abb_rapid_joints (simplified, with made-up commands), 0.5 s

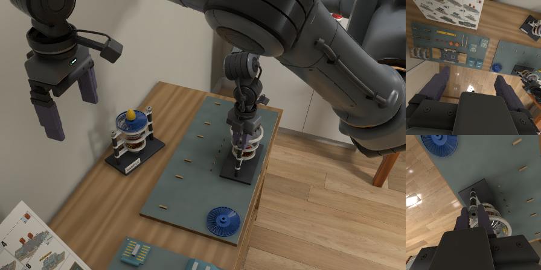R joints 76 28 -110 115 -71 -22 104, 328 -106 194, 0 0 -100, 95 -31 0, 20. L joints 143 30 -145 75 -84 47 115, 540 374 625, 0 0 -100, 0 -100 0, 94. Torso joints 775. Base. Camera 180 779 1042, 22 -70 -68, -95 -32 3
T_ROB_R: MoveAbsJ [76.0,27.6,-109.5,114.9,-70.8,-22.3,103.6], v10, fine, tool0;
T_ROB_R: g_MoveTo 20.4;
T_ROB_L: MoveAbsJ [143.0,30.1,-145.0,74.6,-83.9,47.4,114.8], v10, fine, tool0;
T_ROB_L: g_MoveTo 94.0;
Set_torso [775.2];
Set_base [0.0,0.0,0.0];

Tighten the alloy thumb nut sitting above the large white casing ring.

T_ROB_R: MoveAbsJ [73.3,28.1,-106.3,114.5,-73.7,-23.7,153.3], v30, fine, tool0;
T_ROB_R: g_MoveTo 35.4;
